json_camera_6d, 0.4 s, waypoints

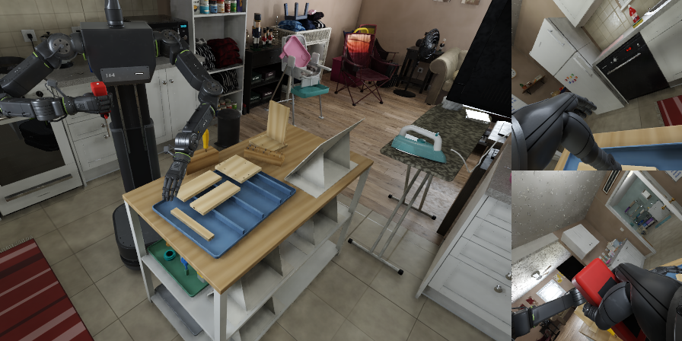R -537 -278 1066, 49 -49 72, 87 28 -40, 7, tips 18 24 102, 14 49 100, 4 38 96, -12 42 98, -26 53 92. L -314 81 1083, -14 93 33, 14 -31 94, 81, tips 13 10 103, 18 -89 104, 3 -89 105, -10 -90 102, -23 -88 86. Base. Camera 1646, 7 -82 -57
{"right": {"position": [-0.537, -0.278, 1.066], "rotation": [0.005, -0.824, -0.567, 0.874, 0.279, -0.399], "gripper": 0.007, "thumb": [0.018, 0.024, 0.102], "index": [0.014, 0.049, 0.100], "middle": [0.004, 0.038, 0.096], "ring": [-0.012, 0.042, 0.098], "little": [-0.026, 0.053, 0.092]}, "left": {"position": [-0.314, 0.081, 1.083], "rotation": [-0.979, -0.182, 0.090, 0.144, -0.312, 0.939], "gripper": 0.081, "thumb": [0.013, 0.010, 0.103], "index": [0.018, -0.089, 0.104], "middle": [0.003, -0.089, 0.105], "ring": [-0.010, -0.090, 0.102], "little": [-0.023, -0.088, 0.086]}, "base": [0.000, 0.000, 0.000]}

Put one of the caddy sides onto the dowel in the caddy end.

{"right": {"position": [-0.537, -0.278, 1.066], "rotation": [0.006, -0.825, -0.565, 0.874, 0.279, -0.398], "gripper": 0.000, "thumb": [0.017, 0.054, 0.090], "index": [0.017, 0.033, 0.094], "middle": [0.005, 0.031, 0.092], "ring": [-0.009, 0.032, 0.093], "little": [-0.022, 0.048, 0.091]}, "left": {"position": [-0.260, 0.083, 1.141], "rotation": [-0.914, 0.099, -0.393, -0.372, -0.589, 0.717], "gripper": 0.081, "thumb": [0.013, 0.010, 0.103], "index": [0.018, -0.089, 0.104], "middle": [0.003, -0.089, 0.105], "ring": [-0.010, -0.090, 0.102], "little": [-0.023, -0.088, 0.086]}, "base": [0.000, 0.000, 0.000]}
